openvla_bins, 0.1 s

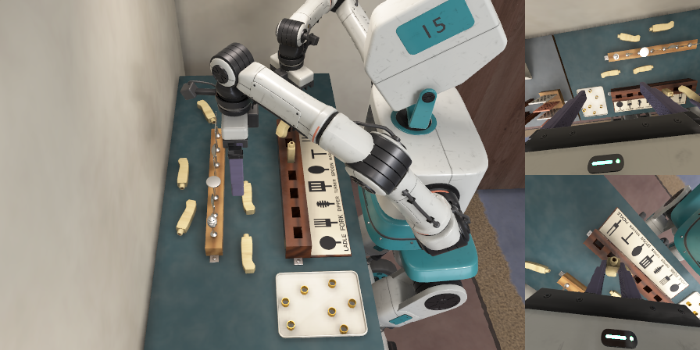R 83 -184 1388, 5 64 77, 60 60 -53, 29. L -53 -21 1038, 0 66 75, -3 -75 66, 128. Base. Camera 1106, 0 -66 -75

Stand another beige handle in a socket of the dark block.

130 128 129 136 157 135 38 128 128 128 128 128 128 255 128 128 128
